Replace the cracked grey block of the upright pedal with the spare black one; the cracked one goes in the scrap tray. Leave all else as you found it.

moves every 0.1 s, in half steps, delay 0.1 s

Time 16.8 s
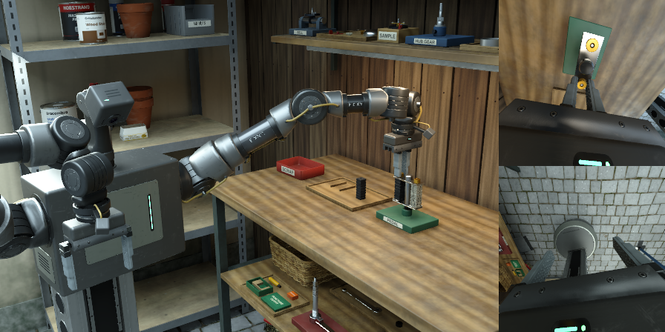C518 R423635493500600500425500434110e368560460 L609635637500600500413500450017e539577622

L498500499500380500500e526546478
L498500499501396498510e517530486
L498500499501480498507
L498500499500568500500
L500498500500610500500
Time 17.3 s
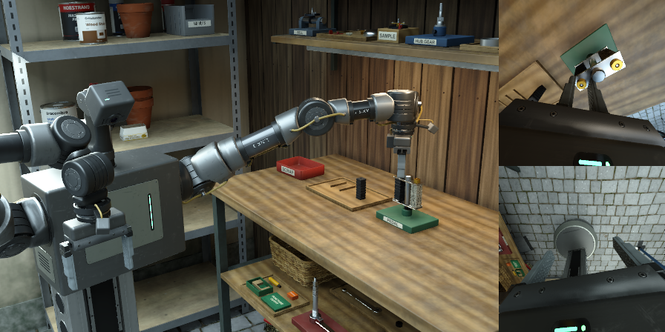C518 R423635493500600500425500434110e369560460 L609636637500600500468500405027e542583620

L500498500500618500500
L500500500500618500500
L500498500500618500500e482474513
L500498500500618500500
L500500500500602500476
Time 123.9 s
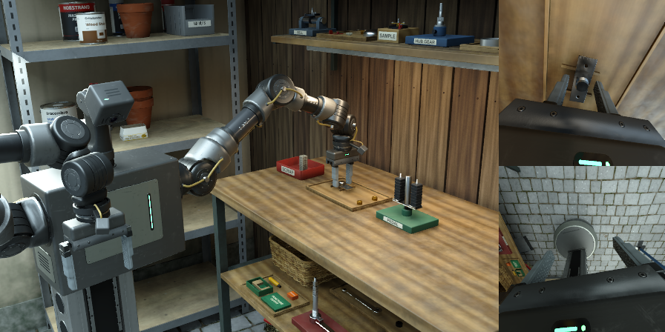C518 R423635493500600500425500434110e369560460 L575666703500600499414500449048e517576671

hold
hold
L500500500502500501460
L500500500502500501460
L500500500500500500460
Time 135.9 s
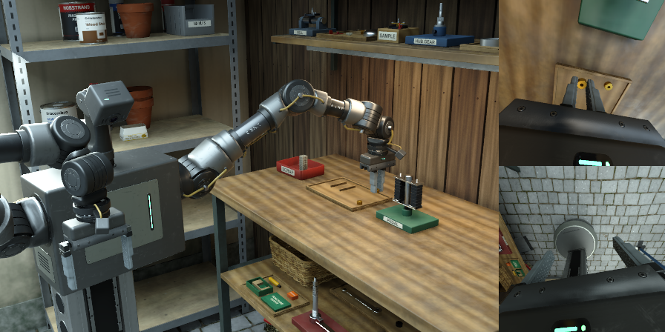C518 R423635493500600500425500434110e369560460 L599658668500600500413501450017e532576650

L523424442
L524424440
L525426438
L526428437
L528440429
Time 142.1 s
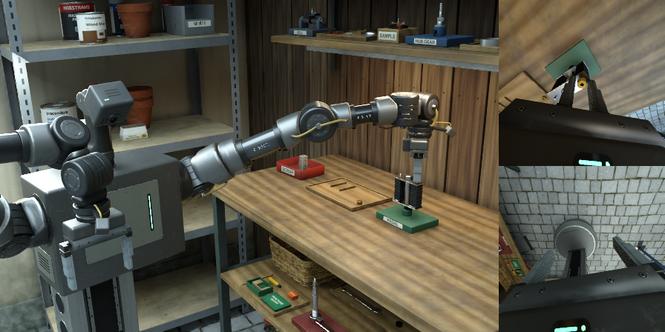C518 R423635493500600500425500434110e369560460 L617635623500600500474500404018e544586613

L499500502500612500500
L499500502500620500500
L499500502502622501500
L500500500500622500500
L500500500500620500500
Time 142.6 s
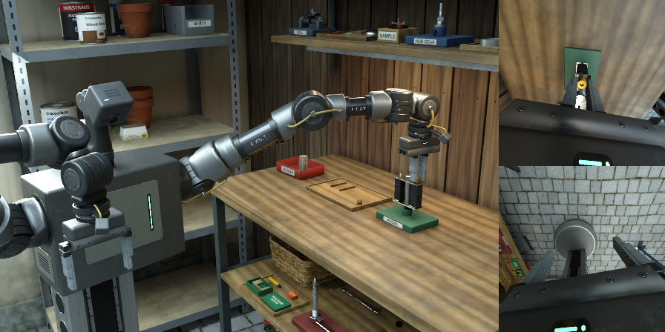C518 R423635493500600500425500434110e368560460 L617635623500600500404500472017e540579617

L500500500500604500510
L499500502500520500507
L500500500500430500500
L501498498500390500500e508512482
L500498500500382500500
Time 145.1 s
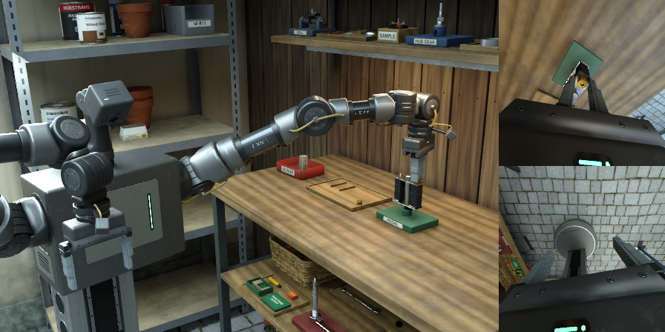C518 R423635493500600500425500434110e369560460 L617635624500600500445500416025e542582615

L498500499500480500500
L498500499500570500500
L500500500500614500500
L499500502502622501500
L499500502502622501500
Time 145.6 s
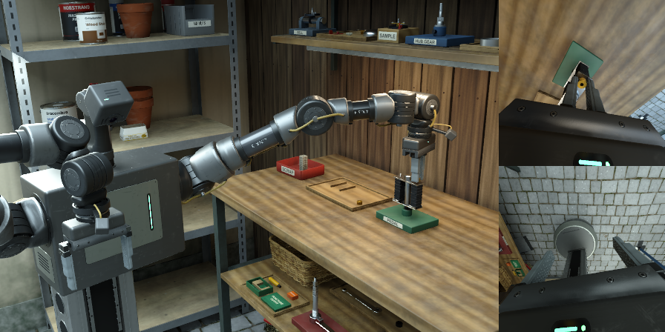C518 R423635493500600500425500434110e369560460 L617635623500600500426500433017e542582615

L500500500500624500500
L500500500500622500500
L500500500500612500500
L500500500500570500500
L500500500500526500500
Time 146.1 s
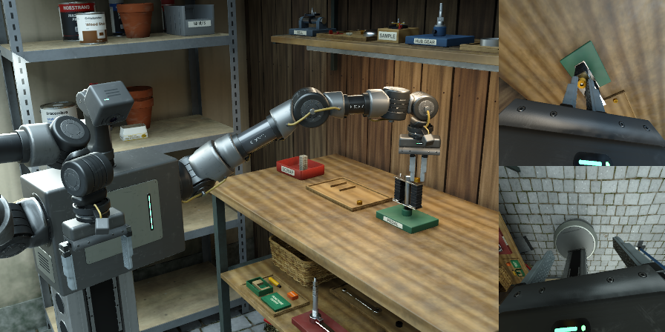C518 R423635493500600500425500434110e369560460 L617635623500600500405500531017e540577619

hold
hold
L500500500500450500510
L500500500500402500508e504506484
L500500500500382500500
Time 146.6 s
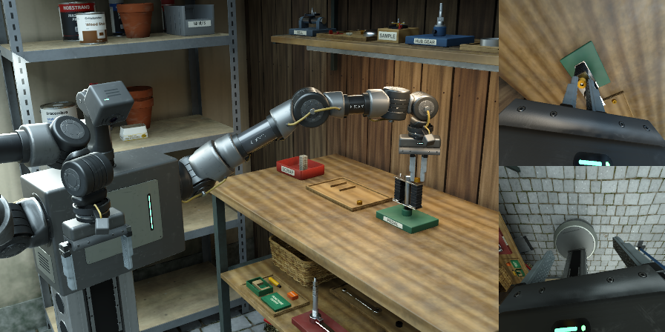C518 R423635493500600500425500434110e369560460 L617635623500600500401500512024e539577619

L500500500500382500500
L500500500500382500500e512524482
L500500500500382500500
L498500499500380500500e516538479
L498500499502398501476
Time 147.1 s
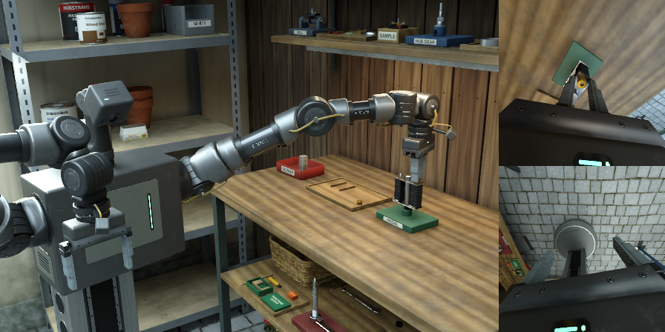C518 R423635493500600500425500434110e369560460 L617635623500600500445500416025e542583615

L500500500502480501500
L499500502500570500500
L497498501500612500500
L497498501500620500500
L497498501500622500500
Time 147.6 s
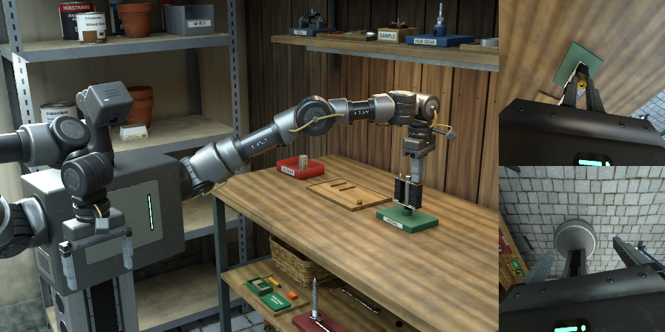C518 R423635493500600500425500434110e368560460 L617635623500600500426500433017e542582615

L499498502500622500500
L499498502500622500500
L499498502500606500510
L499498502500524500507
L499498502500434500500
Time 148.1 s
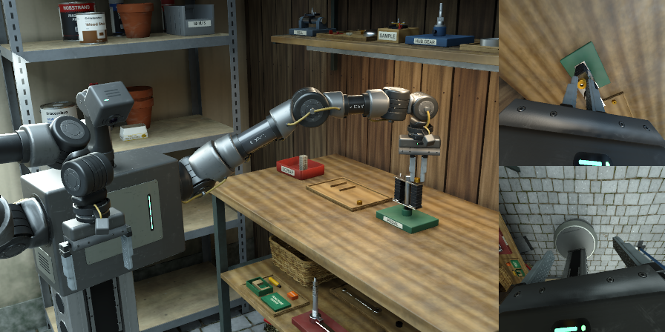C518 R423635493500600500425500434110e368560460 L617635623500600500403500524017e539577619

L500500500500390500500e511514481
L500500500500384500500
L499500497500382500500
L500500500500380500500
L499500502500380500500e519542478
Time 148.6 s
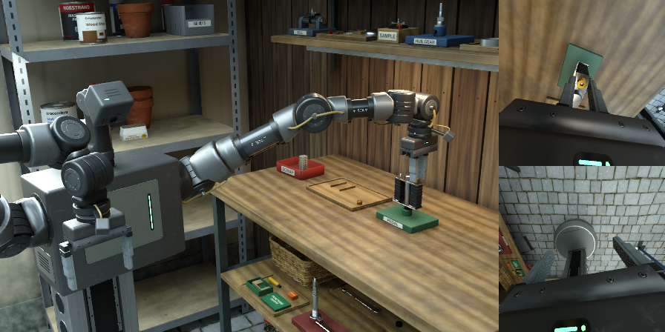C518 R423635493500600500425500434110e369560460 L617635623500600500428500430024e541580616

L499500502502398501477
L501502498502482501500
L500500500500570500500
L500500500500612500500
L499500502500622500500
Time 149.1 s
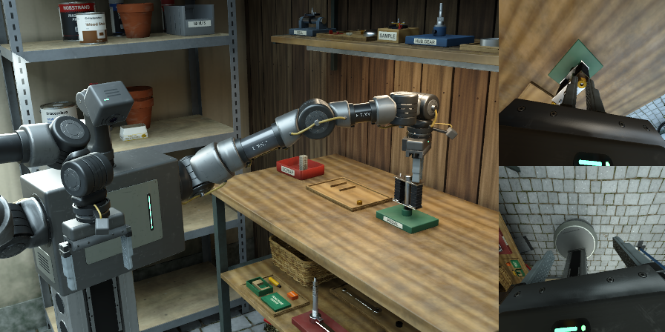C518 R423635493500600500425500434110e369560460 L617635623501600500443500418017e543584614

L500500500500622500500
L500500500500622500500
L500500500500622500500
L500500500500604500510
L500500500500520500508
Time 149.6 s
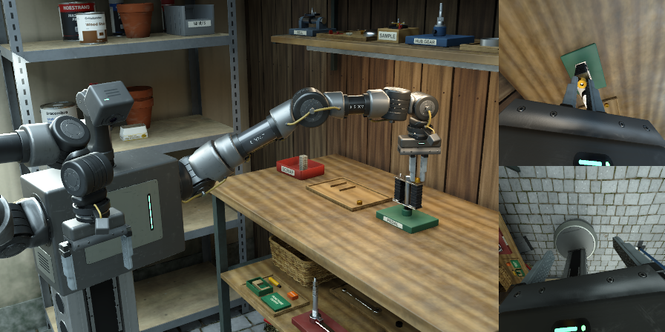C518 R423635493500600500425500434110e369560460 L617635623500600500401500515017e539577619

L500500500500432500500
L500500500500388500500
L500500500500380500500
L500500500500380500500e516528479
L498500499499380502500
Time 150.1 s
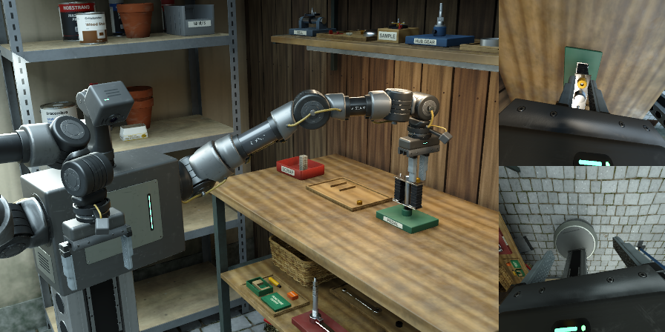C518 R423635493500600500425500434110e369560460 L617635624501600500414500448025e540578617

L498502499500382500500
L500500500502398501476
L500498500500480500500
L500498500500568500500
L500498500500614500500e485470515
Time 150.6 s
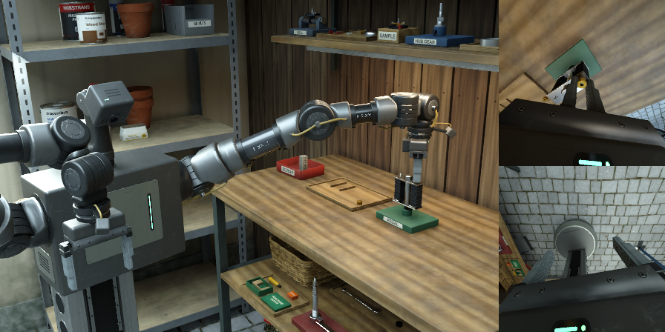C518 R423635493500600500425500434110e369560460 L617635623500600500461500408017e543585613

L500498500500622500500
L500498500500622500500
L500498500500622500500
L500498500500618500500
L500498500500602500510
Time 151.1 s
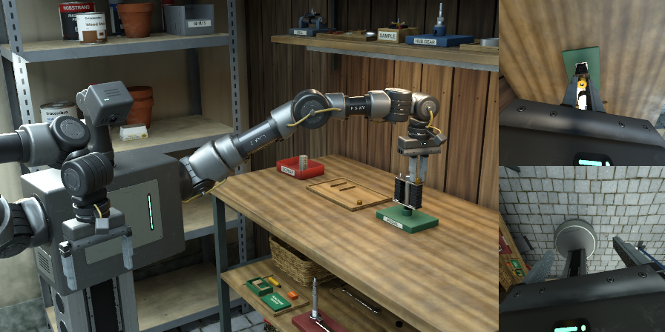C518 R423635493500600500425500434110e369560460 L617635623500600500400500495017e540578618

L500498500500520500508
L498498499500432500500
L498500499500388500500
L500500500500380500500e511518481
L500500500500380500500
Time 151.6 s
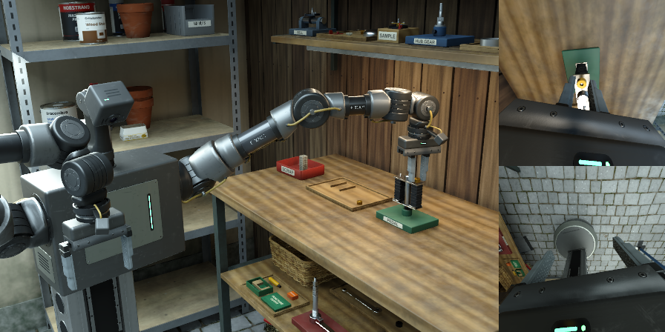C518 R423635493500600500425500434110e369560460 L617635623500600500405500469025e540578618

L500502500500380500500
L500500500500382500500e518538480
L498500499500400500476
L498500499500480500500
L499500502502568501500
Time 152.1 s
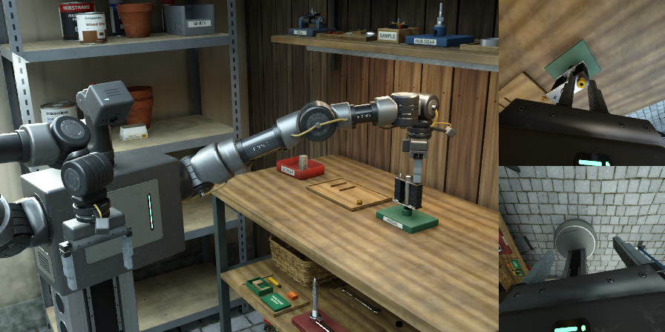C518 R423635493500600500425500434110e369560460 L617635623500600500473500404025e544586613

L499498502502612501500
L497498501500622500500
L499498502500622500500
L499498502500620500500
L499498502500620500500
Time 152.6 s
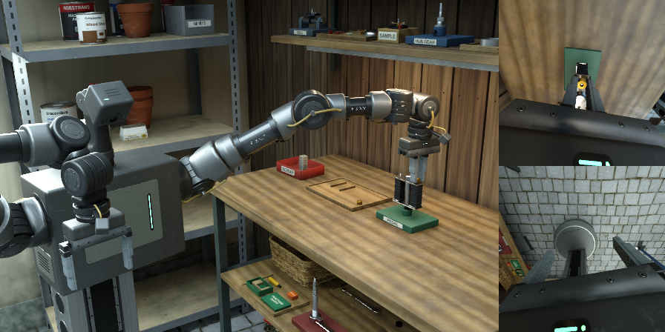C518 R423635493500600500425500434110e369560460 L617635623500600500404500472017e540579617

L499498502500606500510
L499498502500522500507
L500498500500434500500
L500498500500392500500e508514482
L500500500500382500500
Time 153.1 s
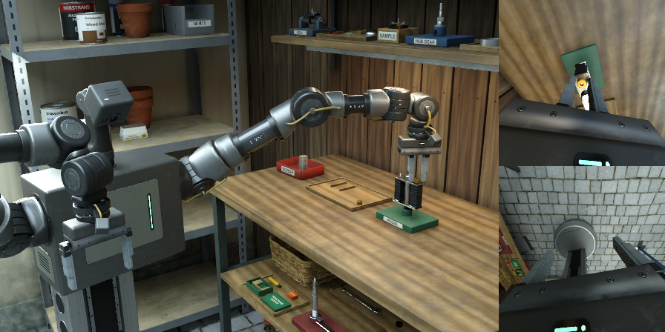C518 R423635493500600500425500434110e369560460 L617635624500600500400500490024e539577619

L499500497500380500500
L500500500502382501500
L499500502500382500500e519540478
L500500500500398500476
L500500500500480500500
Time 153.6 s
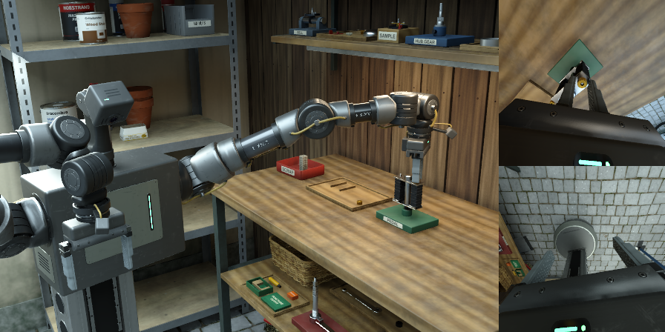C518 R423635493500600500425500434110e369560460 L617635624501600500464500407024e543584614

L499500502502568501500
L497498501500612500500
L497498501500620500500
L497498501500622500500
L497498501500622500500
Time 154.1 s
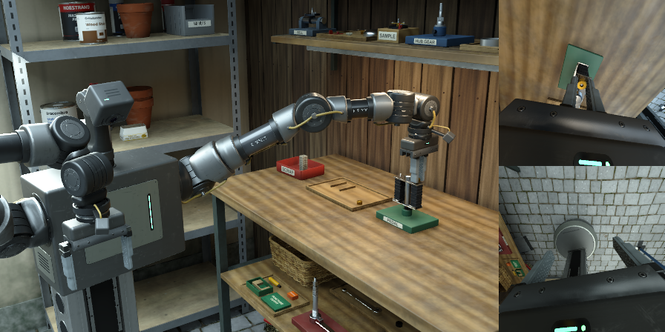C518 R423635493500600500425500434110e369560460 L617635623500600500413500451017e541580616

L499498502500622500500
L499498502500614500500
L499498502500572500500
L501498503500528500500
hold
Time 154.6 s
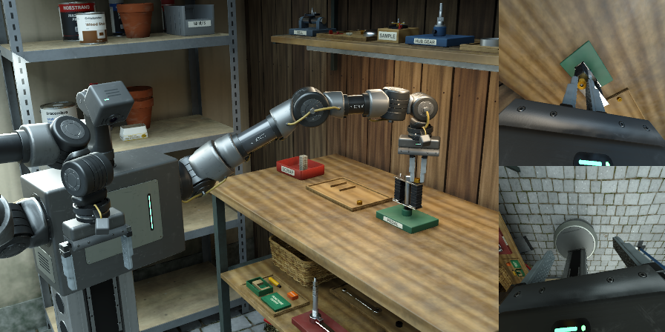C518 R423635493500600500425500434110e369560460 L617635623500600499406500535017e539577620

hold
L500500500500500500500
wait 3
L499498502500452500510
L499498502502402501507
L499498502502382501500
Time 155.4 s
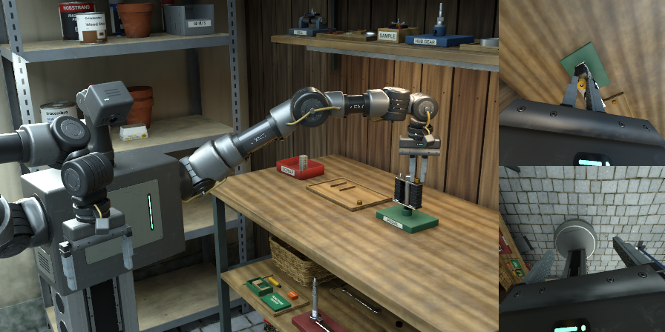C518 R423635493500600500425500434110e369560460 L617635623500600499401500512017e539577620

L498498499500382500500
L498498499500382500500
L500500500500380500500e513526480
L500500500502380501500
L500500500502398501476
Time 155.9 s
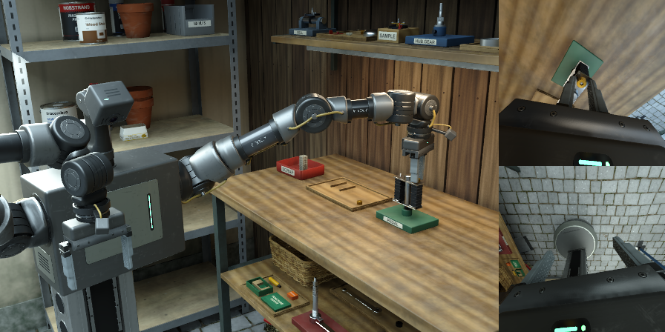C518 R423635493500600500425500434110e369560460 L617635623500600499446500416024e541581616

L500500500500482500500
L500500500500570500500
L498500499500612500500
L498500499500620500500
L498500499500624500500
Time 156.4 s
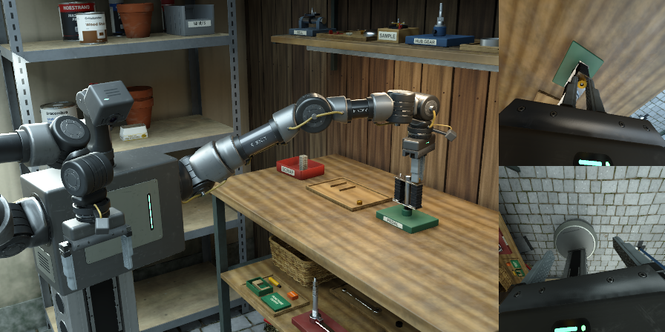C518 R423635493500600500425500434110e369560460 L617635623500600500426500433017e541581616

L498500499500622500500
L498500499500620500500
L498500499500606500510
L498500499500524500508
L498500499500434500500
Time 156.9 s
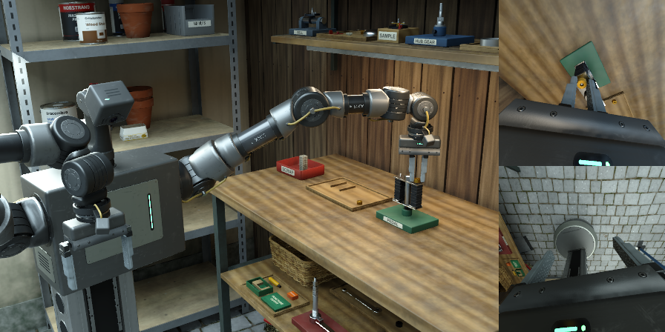C518 R423635493500600500425500434110e369560460 L617635623500600500403500524026e539577620

L500498500500390500500e505508482
L500498500500380500500
L498500499500380500500
L500500500500380500500
L500500500500382500500e518536480
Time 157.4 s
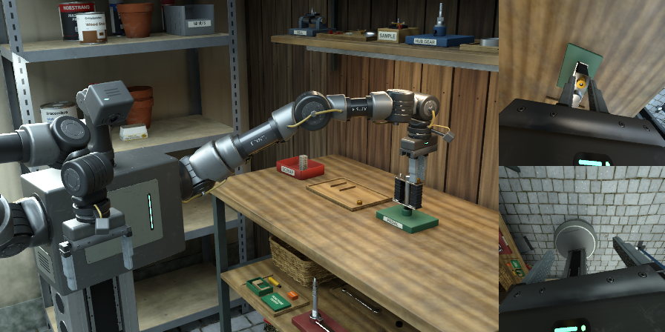C518 R423635493500600500425500434110e369560460 L617635623500600500428500430025e541579616

L500500500500398500476
L500502500502480501500
L500500500502570501500
L498498499500614500500
L497498501500622500500
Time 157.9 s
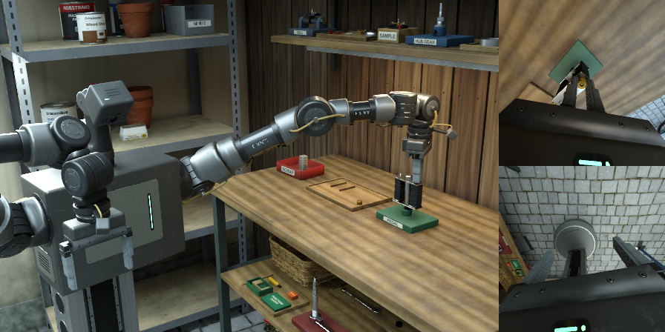C518 R423635493500600500425500434110e369560460 L617635623500600500442500418017e542583615

L497498501500622500500
L498498499500622500500
L498498499500622500500
L498498499500606500510
L498498499500520500508
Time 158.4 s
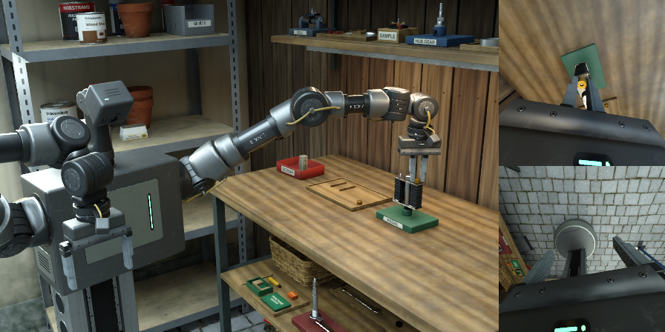C518 R423635493500600500425500434110e369560460 L617635623500600500401500515017e539577619

L498498499500432500500
L498500499500390500500e507510483
L500500500500382500500
L500502500500380500500
L500500500500382500500
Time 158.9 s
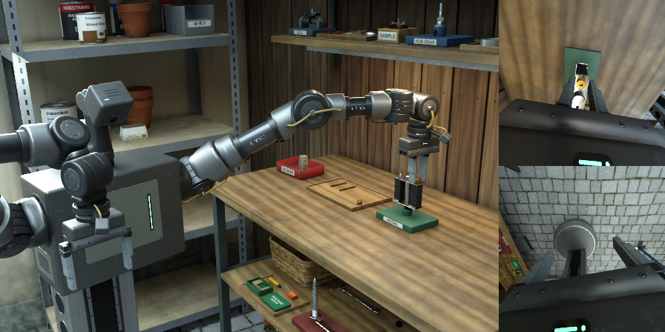C518 R423635493500600500425500434110e369560460 L617635623500600500414500448025e540578617

L499500502500382500500
L500500500500396500476
L500500500502480501500e507514492
L500500500502570501500
L497498501500612500500
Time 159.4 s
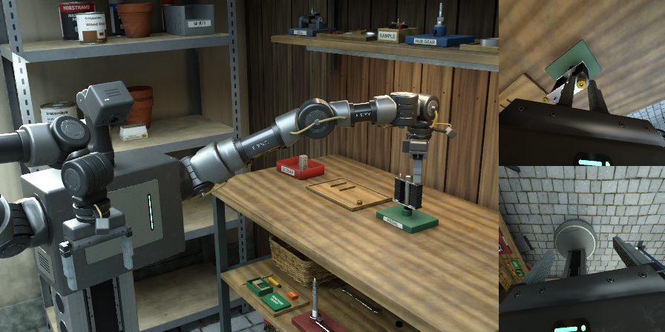C518 R423635493500600500425500434110e369560460 L617635623500600501460501408025e543584614

L497496501498618499500
L498498499500620500500
L499500497499620502500
L499500497499618502500
L498500499500602500507
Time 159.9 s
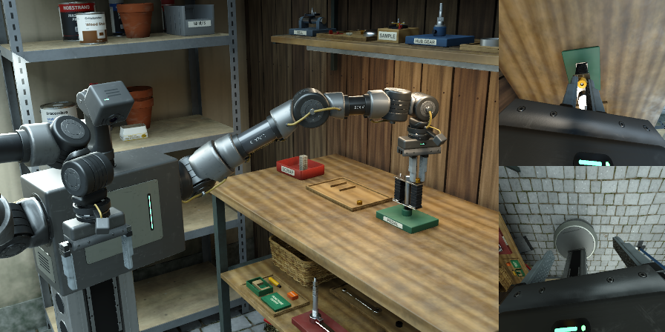C518 R423635493500600500425500434110e369560460 L617635624500600500400500494017e540578618

L498500499500522500500
L498500499500432500500
L499498497500388500500
L498498499500378500500e510516483
L500500500500380500500
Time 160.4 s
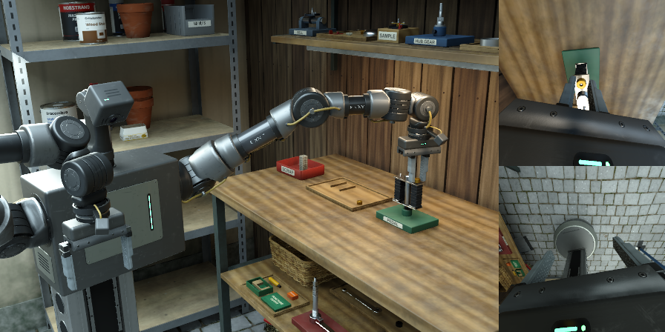C518 R423635493500600500425500434110e369560460 L617635623500600500405500469024e539577618

L500502500500382500500
L500500500500380500500
L500500500500398500476e517534482
L500500500500480500500
L500500500500570500500
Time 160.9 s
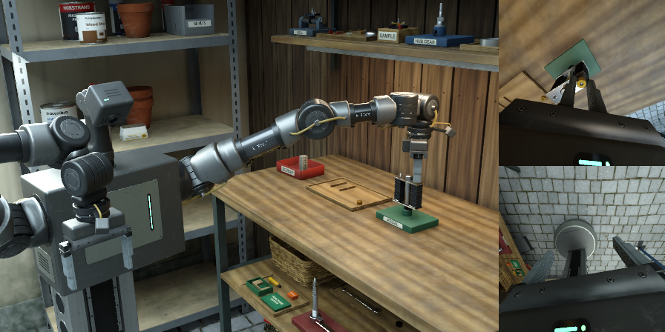C518 R423635493500600500425500434110e368560460 L617635623500600500474500404017e543584614

L498500499500612500500
L498500499500622500500
L498500499502622501500
L498500499500622500500
L498500499500622500500
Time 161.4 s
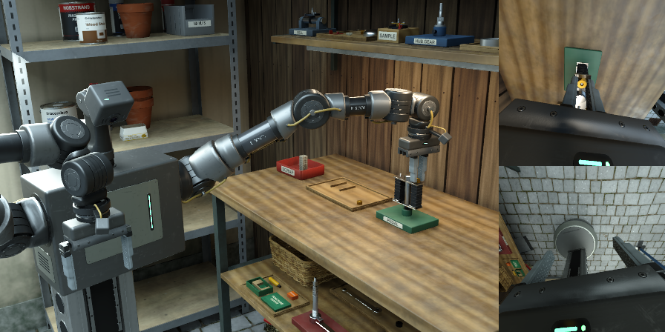C518 R423635493500600500425500434110e369560460 L617635623500600500404500471017e540578617

L498500499500606500510
L498500499500524500508
L498500499499432502500
L498500499499388502500e507512483
L498500499500380500500
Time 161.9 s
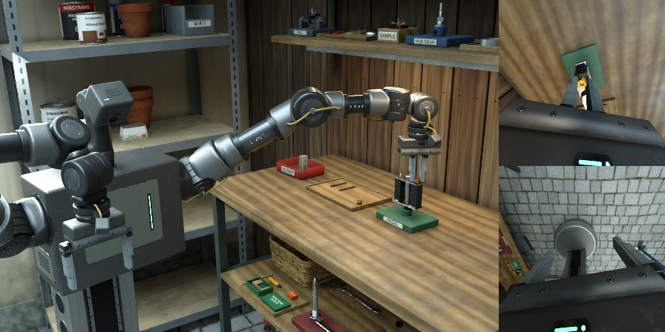C518 R423635493500600500425500434110e369560460 L617635623500600500400500491017e539577619

L498500499500378500500
L498500499500378500500
L498500499500380500500
L501500498500396500476e517536482
L500500500500480500500
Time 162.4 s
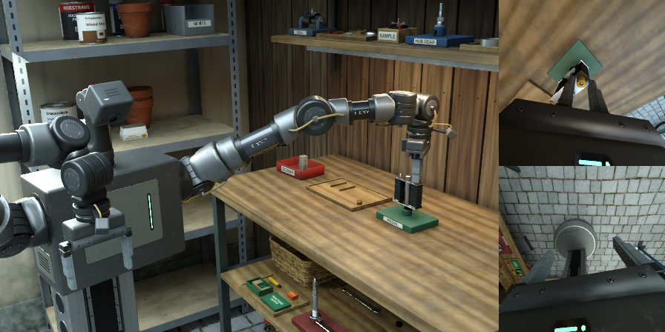C518 R423635493500600500425500434110e369560460 L617635623500600500464500407019e542582615

L501502498500570500500
L500502500500614500500
L500502500500620500500
L499502497500620500500
L499502497500622500500
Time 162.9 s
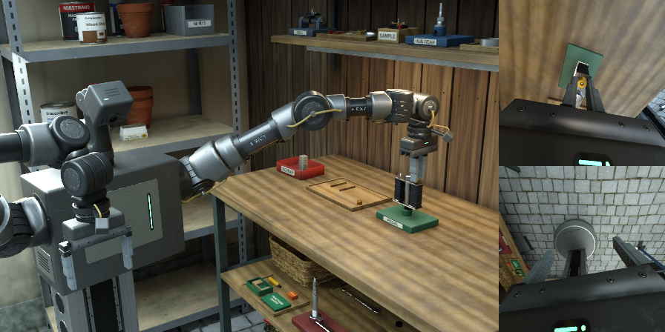C518 R423635493500600500425500434110e369560460 L617635624500600500413500451017e541579617

L499502497500620500500
L499502497500612500500
L499502497500572500500
L497502498500528500500
hold
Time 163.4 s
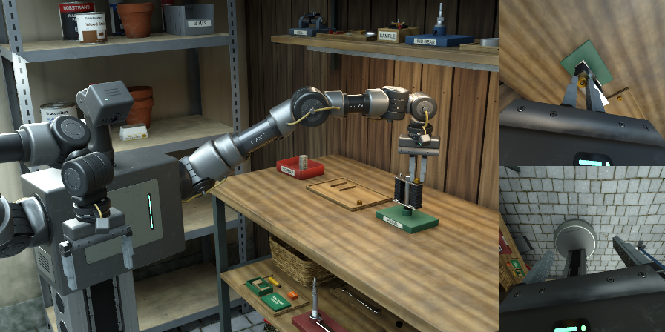C518 R423635493500600500425500434110e369560460 L617635624500600500406500535017e539577620

hold
L498502499499452502510
L498502499499402502508
L500502500500384500500e507512483
L501500498500382500500
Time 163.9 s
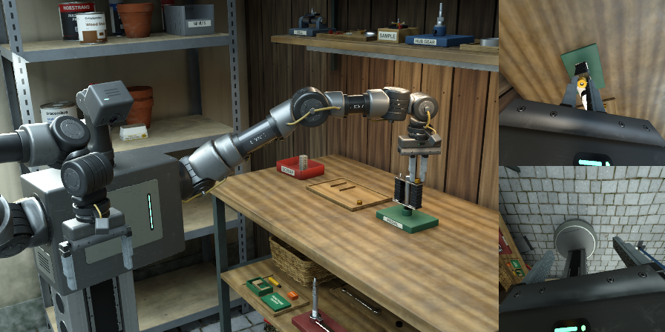C518 R423635493500600500425500434110e369560460 L617635624500600500400500490024e539577619

L499500497500380500500
L498500499500380500500
L499498502500382500500e518534480
L499500502500398500476
L500502500500480500500
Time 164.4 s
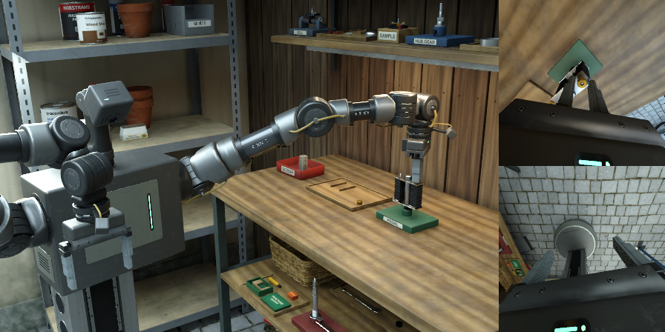C518 R423635493500600500425500434110e369560460 L617635624500600500464500407025e543583614

L500500500500568500500
L497496501500612500500
L499496502500620500500
L499496502500620500500
L499496502500622500500
